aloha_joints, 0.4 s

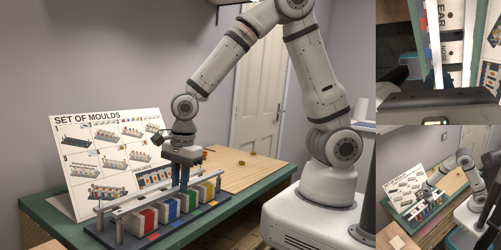R joints -45 21 123 0 36 -46, 358 302 976, 0 0 -100, 100 2 0, 19. Torso joints 545. Base. Camera -123 848 1286, 64 -75 -18, -75 -66 6
[-0.791, 0.358, 2.155, 0.001, 0.628, -0.802, 0.18, 0.545, 0.000, 0.000, 0.000]

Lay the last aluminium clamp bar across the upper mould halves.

[-0.791, 0.373, 2.163, 0.001, 0.605, -0.802, 0.10, 0.545, 0.000, 0.000, 0.000]
